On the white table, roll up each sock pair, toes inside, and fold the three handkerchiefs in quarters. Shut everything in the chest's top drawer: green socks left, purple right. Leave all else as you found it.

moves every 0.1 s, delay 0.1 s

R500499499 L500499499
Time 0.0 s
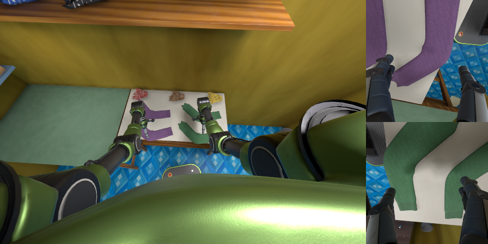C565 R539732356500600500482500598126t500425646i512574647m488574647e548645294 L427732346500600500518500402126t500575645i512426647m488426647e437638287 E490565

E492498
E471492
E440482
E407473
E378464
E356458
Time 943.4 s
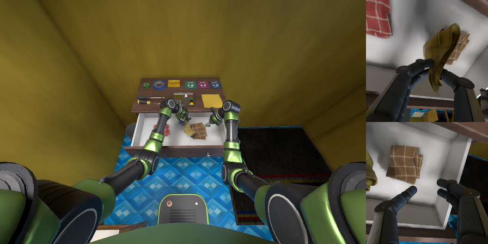C554 R556681380507595530593483533040t500471646i512528646m488528646e560645285 L503685385515599498595486528000t500518644i512505644m488504644e458638297 E500554

hold
hold
hold
R499499499 L499499498
R498499498
hold
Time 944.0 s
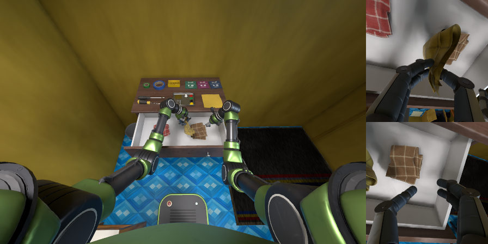C554 R556681380507595530593483533040t500471646i512528646m488528646e560645286 L502685385515599499595486528000t500518644i512505644m488504644e458638297 E500554

hold
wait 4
L501499501500499500500
L503499504500497500500
L506499508500495500500
L508500512501492500500
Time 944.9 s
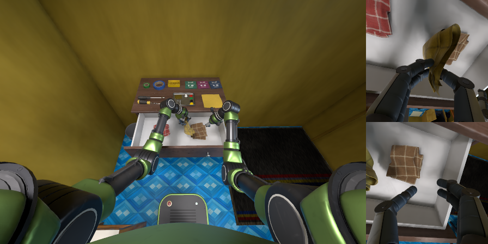C554 R556681380507595530593483533040t500471646i512528646m488528646e560645285 L503685387515599499594486531000t500518644i512505644m488504644e458637297 E500554

L509501514501490500500
L509501516501488500500
L507502515500486500500
L505502513500485500500
L503504508500485499500
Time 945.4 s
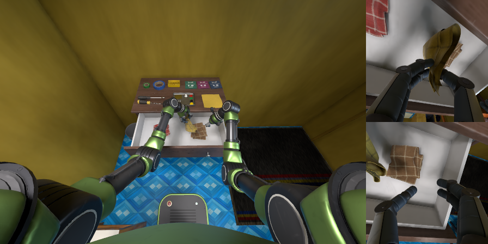C554 R556681380507595530593483533040t500471646i512528646m488528646e560645285 L506686392515599501589486544000t500518644i512505644m488504644e461635300 E500554

L500505504501486499500
L495507498501490497500
L490509493500493496500
L486510490500496495500
L484510488499498496500
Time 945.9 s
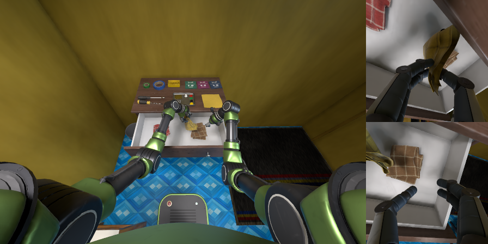C554 R556681380507595530593483533040t500471646i512528646m488528646e560645285 L505688393517598503580484557000t500518644i512505644m488504644e459638296 E500554

L483510488499499496500
L484511488499500496500
L484511488499500495500
L484511488499500495500
L484511488499500495500
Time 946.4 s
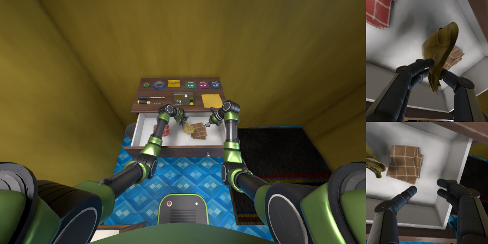C554 R556681380507595530593483533040t500471646i512528646m488528646e560645285 L499693389523597502579480558000t500518644i512505644m488504644e455641291 E500554

L484512488499501496500
L485513489499501496500
L486513489499501496500
L486514489498501496500
L486515489
